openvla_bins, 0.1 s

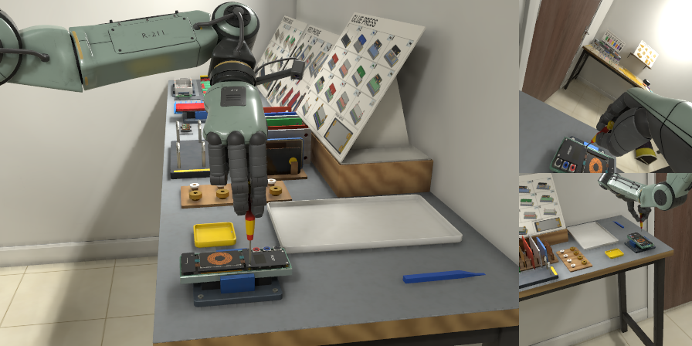R -14 39 720, 3 98 20, 0 20 -98, 1, tips 22 45 148, 31 67 150, 8 63 149, -14 51 70. Base. Camera 425, 0 -94 -35

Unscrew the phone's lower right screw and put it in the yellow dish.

128 128 128 128 109 121 0 128 128 128 128 128 128 128 128 128 128 128 128 128 128 128
